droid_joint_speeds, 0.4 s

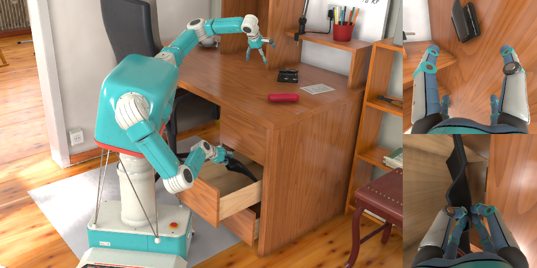R joints 44 6 -71 89 -10 -44 97, 405 170 498, 53 67 -51, 80 -19 57, 6, tips 0 -8 122, 10 0 123, 0 11 123, -8 0 122. L joints 109 94 -78 97 -109 99 -50, 529 556 908, 28 55 -78, 38 -81 -44, 126, tips 0 73 123, 73 0 123, 0 -73 123, -73 0 123. Torso joints 178. Camera 524 -1731 1548, -12 89 -44, 99 13 0

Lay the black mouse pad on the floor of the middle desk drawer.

[0.05, -0.19, 0.06, -0.44, -0.08, 0.27, 0.03, 1.00, 0.000, 0.000, 0.000, -0.003, 0.000, -0.002, 0.000, 0.000, -0.003, 0.000, 0.000, 0.000, 0.00, 0.00, 0.00, 0.00, 0.00, 0.00, 0.00, 0.00, 0.000, 0.000, 0.000, 0.000, 0.000, 0.000, 0.000, 0.000, 0.000, 0.000, 0.000, 0.000, 0.000]
